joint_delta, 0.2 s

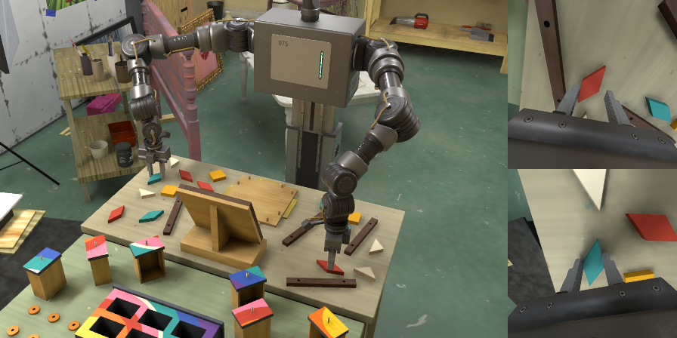R joints 80 63 -118 103 -55 -12 117, 403 -457 841, 0 0 -100, -19 98 0, 36. L joints 87 24 -125 69 -54 9 -120, 599 291 860, 0 0 -100, -98 -18 0, 47. Torso joints 824. Base. Camera 1756 539 1948, -77 -33 -55, -40 91 1

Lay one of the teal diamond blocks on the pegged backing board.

R529511511537460502518497 L500501500501500500500500 B500500500
